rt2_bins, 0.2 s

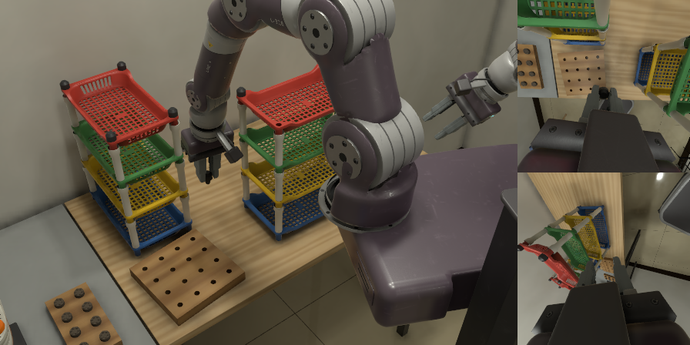R 391 -88 346, 32 50 -81, -78 -34 -52, 35. L 423 393 270, 17 6 -98, 30 -96 -1, 19. Base. Camera -505 431 1037, 76 -12 -64, -17 -98 -2

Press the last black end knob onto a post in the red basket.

0 128 128 128 128 128 128 161 132 103 154 128 128 128 255 128 128 128
